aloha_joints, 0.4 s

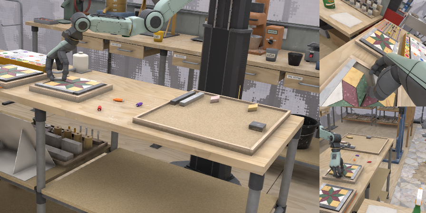R joints 19 44 50 -15 -74 59, 777 -259 49, 10 27 -96, 30 -93 -23, 41, tips 18 27 148, 32 84 150, 8 92 151, -13 52 67. Torso joints 714. Base. Camera 1836 1290 535, -71 -63 -31, -68 73 8
[0.328, 0.776, 0.874, -0.258, -1.284, 1.034, 0.36, 0.018, 0.027, 0.148, 0.032, 0.084, 0.150, 0.008, 0.092, 0.151, -0.013, 0.052, 0.067, 0.714, 0.000, 0.000, 0.000]

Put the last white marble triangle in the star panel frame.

[0.326, 0.768, 0.894, -0.238, -1.317, 1.027, 0.33, 0.019, 0.027, 0.148, 0.032, 0.082, 0.149, 0.007, 0.085, 0.150, -0.013, 0.052, 0.067, 0.714, 0.000, 0.000, 0.000]
